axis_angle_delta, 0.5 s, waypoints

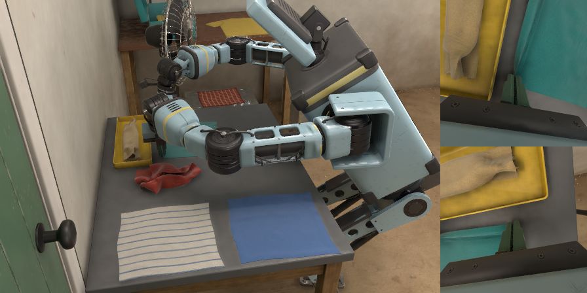R 683 -187 783, 23 13 -97, 23 -97 -7, 2. L 644 23 785, 6 -30 -95, -98 -21 0, 2. Base. Camera 382 1228 1554, 4 -85 -53, -100 -4 -2

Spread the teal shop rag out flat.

right position: 0.2 0.0 -0.4; rotation: -0.96 -0.16 -0.23 3.9; gripper: 0.3
left position: 0.2 0.2 -0.4; rotation: 0.98 -0.11 -0.17 0.5; gripper: 0.4
base: 0.0 0.0 0.0
